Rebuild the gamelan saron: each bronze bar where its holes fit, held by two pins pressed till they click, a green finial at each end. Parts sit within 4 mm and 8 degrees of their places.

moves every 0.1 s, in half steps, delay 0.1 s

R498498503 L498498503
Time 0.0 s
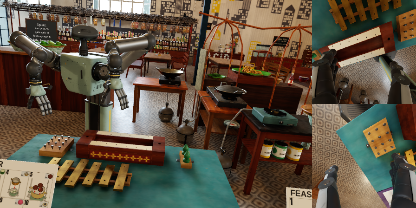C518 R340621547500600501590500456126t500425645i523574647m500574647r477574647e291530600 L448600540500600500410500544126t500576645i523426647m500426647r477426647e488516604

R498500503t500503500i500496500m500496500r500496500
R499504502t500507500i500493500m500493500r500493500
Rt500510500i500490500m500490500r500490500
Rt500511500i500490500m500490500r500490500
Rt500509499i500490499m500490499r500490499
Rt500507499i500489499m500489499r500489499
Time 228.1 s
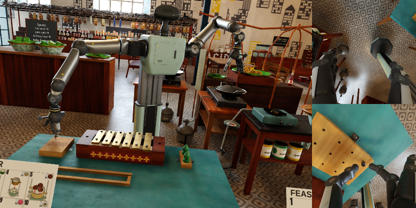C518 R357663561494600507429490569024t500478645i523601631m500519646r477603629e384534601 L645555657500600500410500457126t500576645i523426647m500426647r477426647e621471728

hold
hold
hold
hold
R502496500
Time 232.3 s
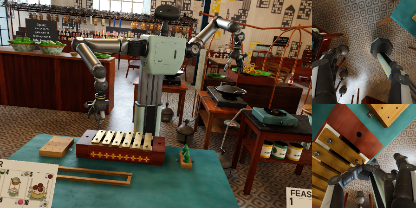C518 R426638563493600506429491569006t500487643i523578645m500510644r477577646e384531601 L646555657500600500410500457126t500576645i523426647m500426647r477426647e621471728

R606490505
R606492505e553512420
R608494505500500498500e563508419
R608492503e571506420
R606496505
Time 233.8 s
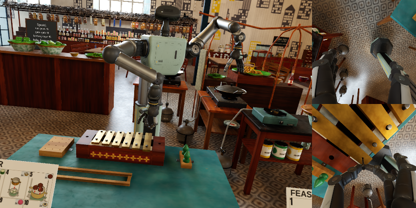C518 R501641566494600506429491569006t500487643i523578645m500510644r477577646e441535554 L646555657500600500410500457126t500576645i523426647m500426647r477426647e621471728

hold
hold
hold
hold
R496500502
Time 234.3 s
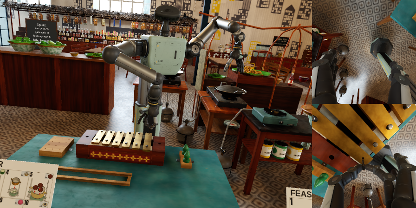C518 R501641566494600506429492569006t500487643i523578645m500510644r477577646e441535554 L646555657500600500410500457126t500576645i523426647m500426647r477426647e621471728

hold
R496500502
hold
hold
R498502502
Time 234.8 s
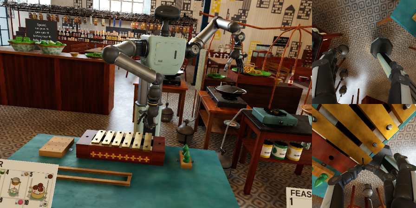C518 R500641566495600506429492569006t500487643i523578645m500510644r477577646e441535554 L646555657500600500410500457126t500576645i523426647m500426647r477426647e621471728

R498504502
R496508502
R496510500
R498510500
R498508502
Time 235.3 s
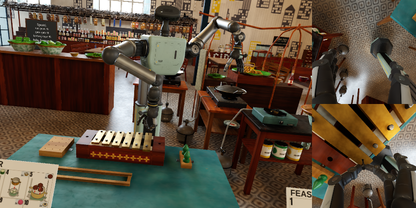C518 R500643565494600506429492570006t500487643i523578645m500510644r477577646e441536554 L646555657500600500410500457126t500576645i523426647m500426647r477426647e621471728

R498504502
hold
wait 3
R500500502
R500504500t500524487m500463474
R498508500
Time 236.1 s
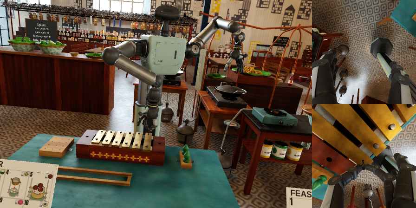C518 R500645566495600506429492569006t500487643i523578645m500510644r477577646e441537554 L646555657500600500410500457126t500576645i523426647m500426647r477426647e621471728

R498508502
R498508502
R498510502
R498508502
R498506502
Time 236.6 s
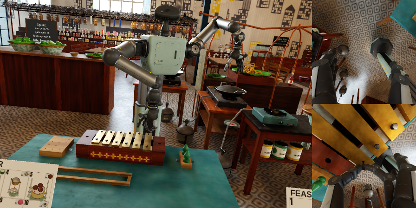C518 R500647566495600506429492570006t500487643i523578645m500510644r477577646e441538554 L646555657500600500410500457126t500576645i523426647m500426647r477426647e621471728

hold
hold
R498508502
R498514502t500519491m500471483
Rt500506498m500489496
